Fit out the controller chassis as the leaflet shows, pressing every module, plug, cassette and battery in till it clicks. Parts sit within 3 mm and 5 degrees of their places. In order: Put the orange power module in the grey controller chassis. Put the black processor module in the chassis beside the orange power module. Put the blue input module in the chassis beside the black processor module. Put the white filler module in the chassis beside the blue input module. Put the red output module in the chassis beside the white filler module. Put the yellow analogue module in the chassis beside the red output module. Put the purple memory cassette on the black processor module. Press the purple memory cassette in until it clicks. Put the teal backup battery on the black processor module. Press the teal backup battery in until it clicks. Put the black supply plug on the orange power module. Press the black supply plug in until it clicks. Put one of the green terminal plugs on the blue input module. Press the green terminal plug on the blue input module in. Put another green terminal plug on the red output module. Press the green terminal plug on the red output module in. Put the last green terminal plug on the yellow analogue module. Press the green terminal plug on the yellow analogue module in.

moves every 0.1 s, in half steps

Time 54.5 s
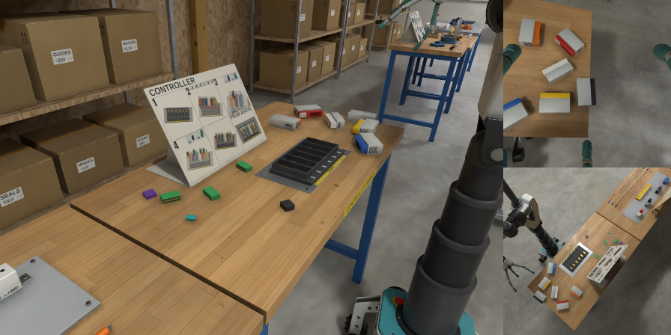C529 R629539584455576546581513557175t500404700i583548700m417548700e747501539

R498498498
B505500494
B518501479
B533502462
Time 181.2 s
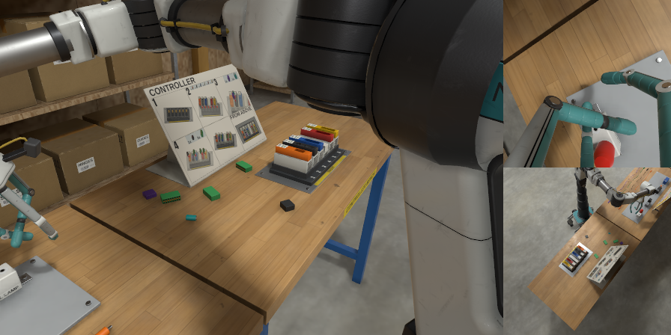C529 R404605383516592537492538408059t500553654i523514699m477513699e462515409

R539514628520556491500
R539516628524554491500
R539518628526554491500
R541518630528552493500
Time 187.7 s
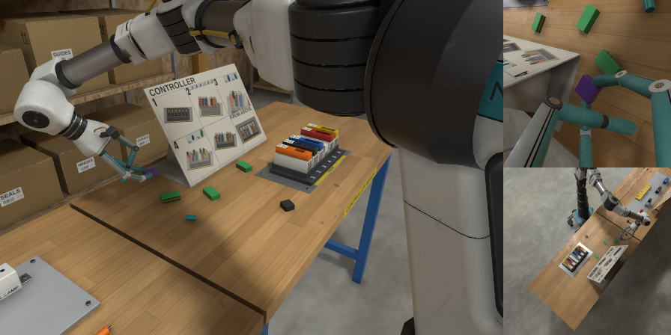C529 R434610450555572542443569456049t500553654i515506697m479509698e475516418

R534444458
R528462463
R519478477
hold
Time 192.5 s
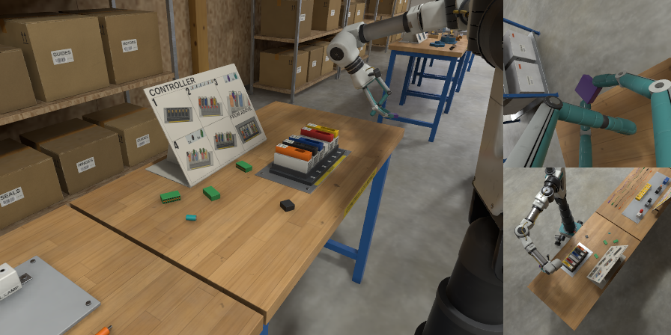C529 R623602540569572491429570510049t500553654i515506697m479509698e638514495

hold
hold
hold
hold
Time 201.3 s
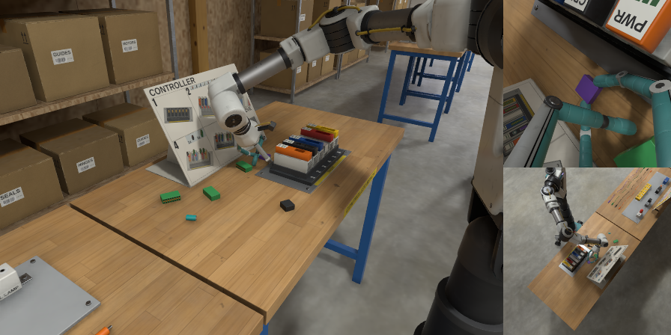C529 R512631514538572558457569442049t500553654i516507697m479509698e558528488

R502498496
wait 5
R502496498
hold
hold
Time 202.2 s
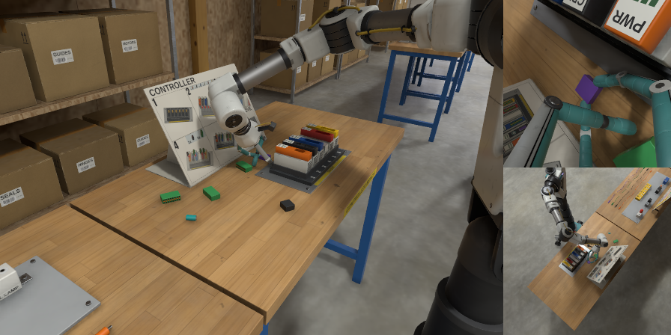C529 R512631514537572558457569442049t500553654i516507697m479509698e558528488

R502496498i506503499m496502500
Ri505503499m495503500
Rm493504500
Ri506504501m497502500
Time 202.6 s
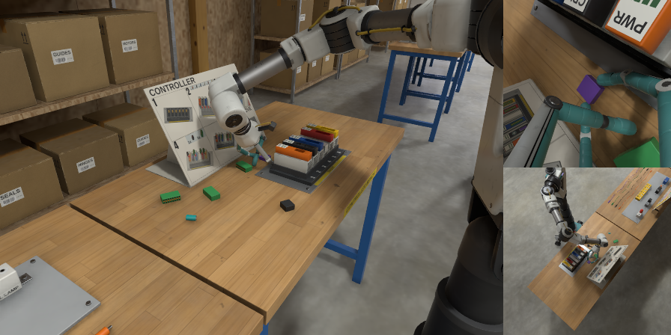C529 R512631514537572558457569442057t500553654i520510696m474512698e558528488

Ri504503502m502501501
Ri502502502
Ri499501502m503500501
Ri498501502m504500501
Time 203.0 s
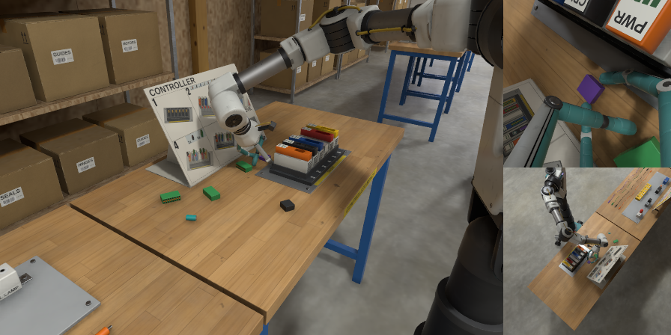C529 R512631514537572558457569442058t500553654i522512698m476512699e558528488

Ri498502502m504500501
Ri500503502m504500500
Ri502504501
Ri504506501m500501499
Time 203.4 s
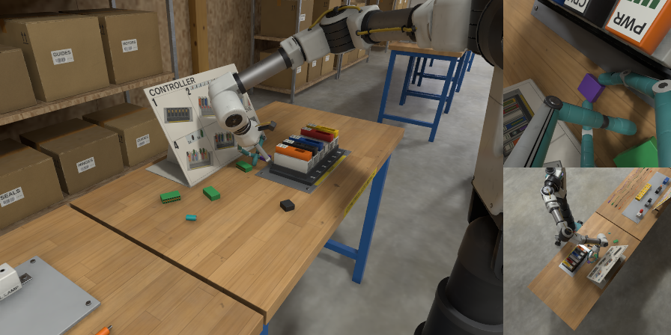C529 R512631513537572558457569442054t500553654i521511699m480512699e558528488

Ri506507500m498500499
R502496500i505507500m497500500
R502478500e502488504
R502460502498498498500i505506500e508476508
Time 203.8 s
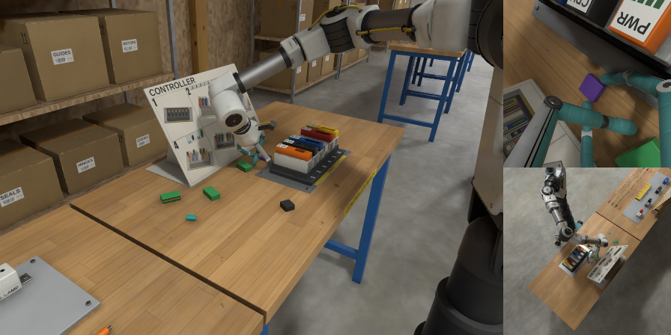C529 R512630514537572558457569442058t500553654i523515698m478512699e558528488

R504446506490490495500i505503501
R505444510480480491500i500497500
R507452514469468486500i497496501m499501500
R505462514461456484500
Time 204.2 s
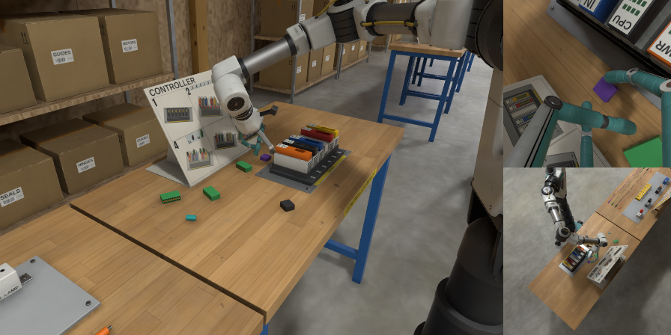C529 R513622516535576555467565431060t500553654i526515699m477512699e564522492

R505470512457450484500i497498500
R505476512457446486500i499499500
R505478512457444488500i499499500
R505482510458444490500
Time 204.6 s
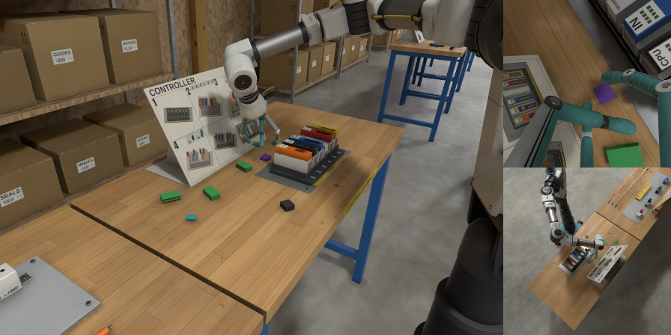C529 R513618517527586543497546411059t500553654i523514699m477513699e574518496

R505482510460442492500
R505484510462440494500
R505486510462438496500
R505486510464438498500
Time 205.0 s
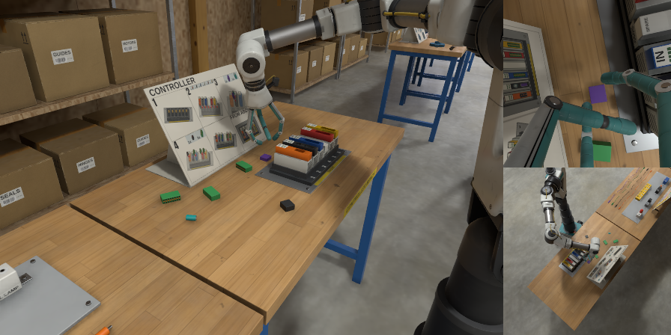C529 R513617519518594530531523408058t500553654i523513699m477513699e584517499

R505488510466438500500
R505488510468436502500
R505488510470436506500
R505490510472436509500
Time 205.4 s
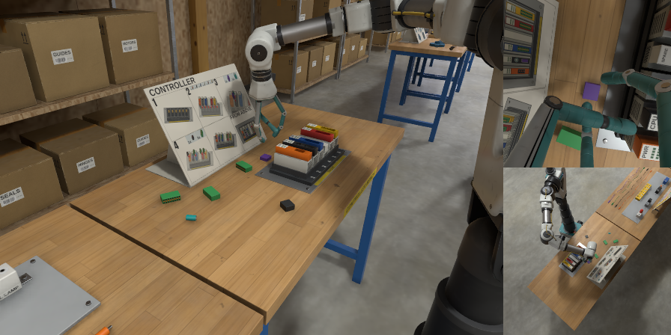C529 R513615520509598516563506423058t500553654i523513699m477513699e592517501

R506490508471434511500
R506492508473434513500
R506492508475434515500
R506492508477434517500
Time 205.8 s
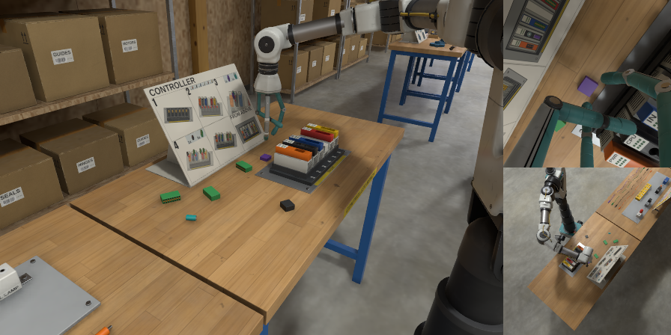C529 R513614521499600501588501452058t500553654i523513699m477513699e598518501

R506494508479434521500
R506494508481434523500e520502501
R506494508481436525500
R506494508483436527500
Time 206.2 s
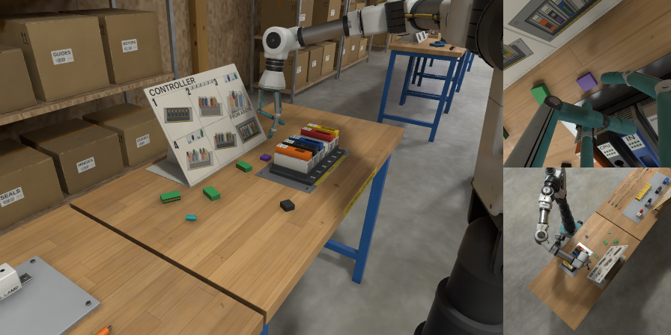C529 R513614522490598486599509489058t500553654i523513699m477513699e602518501

R506496508484436529500
R506498508486436533500
R506498508488438535500
R506500506490440538500
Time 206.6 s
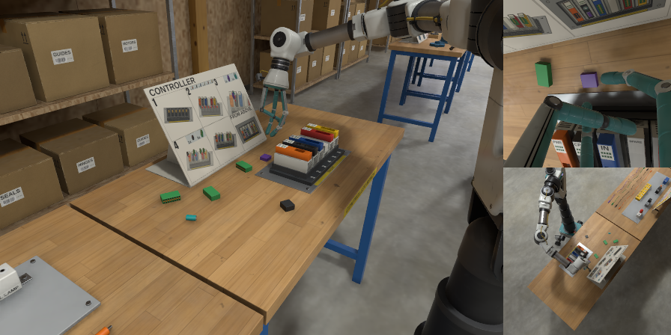C529 R513614523480594471593527524058t500553654i523513699m477513699e604521501

R506500506492440538500
R506502504492442540500
R506504504494444542500
R504506502496448542500
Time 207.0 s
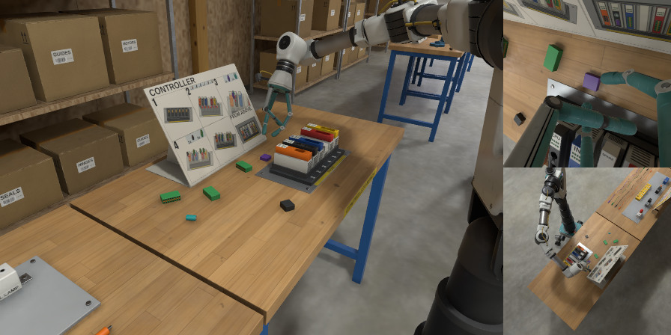C529 R513614523472586458571548551058t500553654i523513699m477513699e603524501

R504508500498454538500
R504512496498464532500
R502518492499476522500
R503520488
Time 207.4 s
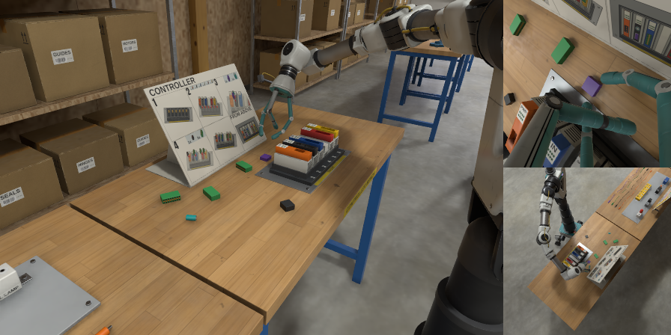C529 R513616523466579450547561564058t500553654i523513699m477513699e601528500

R503514488
hold
R502500494
hold
hold
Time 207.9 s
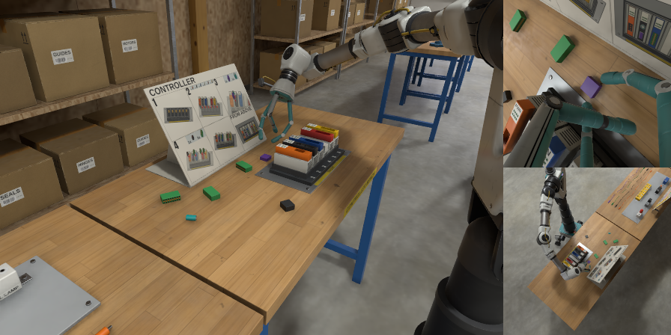C529 R513618522466579449544562565058t500553654i523513699m477513699e600529500

R505510486
R507522476500502500500
R510538466500504502500
R510544462
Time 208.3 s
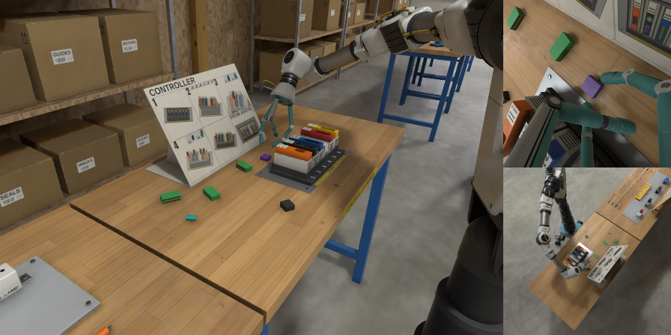C529 R513622519465579449545562565058t500553654i523513699m477513699e602529500

R506546466500504500500
R499538472
R497526482
R497516488
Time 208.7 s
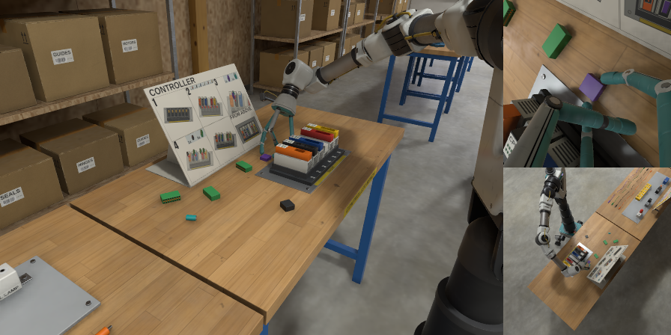C529 R514629515464579450546562564058t500553654i523513699m477513699e603531500

hold
hold
R502498496m500501501
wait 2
Rm500502501
Ri495497501
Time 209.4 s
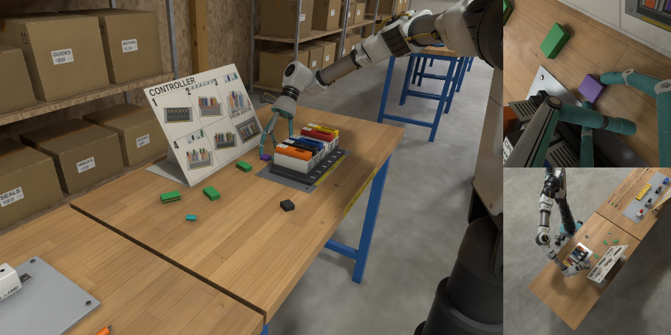C529 R513630515464579450546562564057t500553654i523513699m478512700e603532500

Ri489494497m499501500
Rm504498501
Ri489494497m511494497
Ri489495496
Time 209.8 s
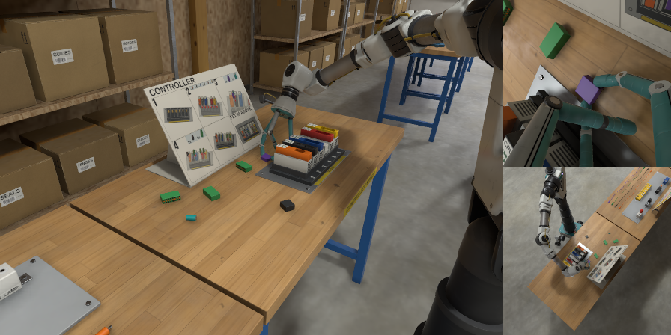C529 R513631515464579450546562564050t500553654i515506698m479510700e603532500

hold
Ri488499496m509498497
Ri489501497
Ri490501497
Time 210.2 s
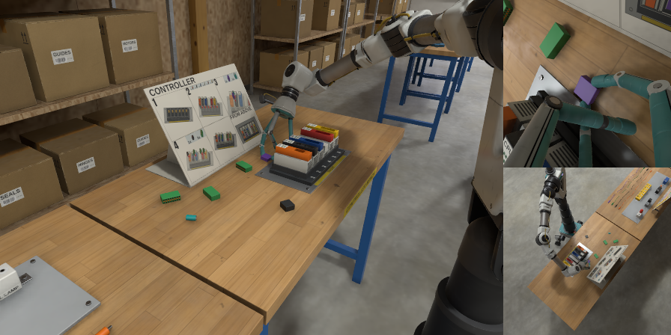C529 R513631514464579450546562564049t500553654i514505697m478510699e603532500

Rm511498497
hold
hold
R504476496
R506454494
